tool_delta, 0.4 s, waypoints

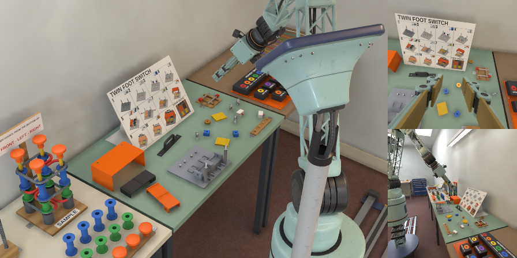R 129 1107 1909, -48 80 36, 60 0 80, 50. Base. Camera 1443, 1 59 81, 100 -1 0

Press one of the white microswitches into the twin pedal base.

R449623566498522500500
